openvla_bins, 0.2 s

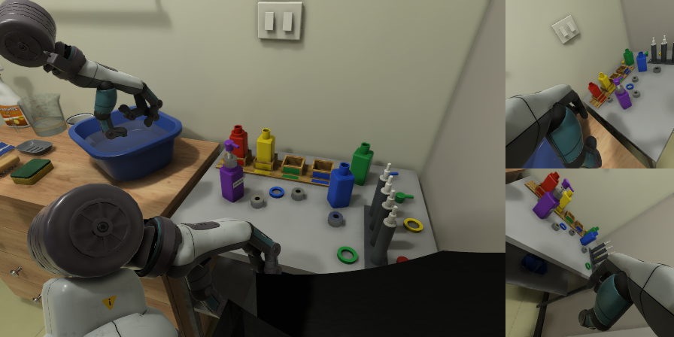R -12 187 429, 37 85 38, 68 -52 52, 50, tips 22 23 154, 30 93 155, 6 93 154. L -266 -86 648, 8 83 55, -64 46 -61, 26, tips 24 -26 133, 25 -91 135, 9 -54 93. Base. Camera 1306, -2 -82 -57

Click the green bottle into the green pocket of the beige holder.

128 128 128 128 128 128 107 128 128 128 128 128 128 128 128 128 133 128 127 128 130 130 56 128 128 128 128 128 128 128 128 128 128 128 128
